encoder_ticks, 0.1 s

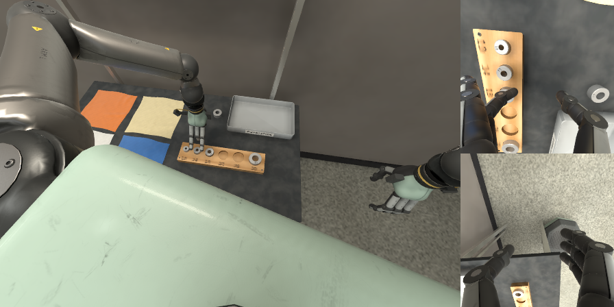R joints 115 67 -129 121 -72 1 -53, 417 -361 193, -1 0 -100, -97 -24 1, 77, tips 0 -48 145, 23 46 147, 0 47 147, -23 46 147. L joints 93 54 -121 107 -61 -7 -25, 462 313 90, 0 0 -100, 97 24 0, 64, tips 0 42 145, 23 -99 132, 0 -40 147, -23 -98 133. Torso joints 879. Base. Camera 113 24 735, 41 17 -90, 39 -92 0
3355,2813,583,3424,1230,2054,1441,77,0,-48,145,23,46,147,0,47,147,-23,46,147,3102,2658,667,3263,1349,1969,1761,64,0,42,145,23,-99,132,0,-40,147,-23,-98,133,879,0,0,2048

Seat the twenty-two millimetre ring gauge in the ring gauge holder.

3356,2815,583,3425,1229,2053,1441,77,0,-47,145,23,47,147,0,46,147,-23,46,147,3093,2602,685,3153,1347,2018,1720,64,0,42,145,23,-103,128,0,-40,147,-23,-102,129,879,0,0,2048
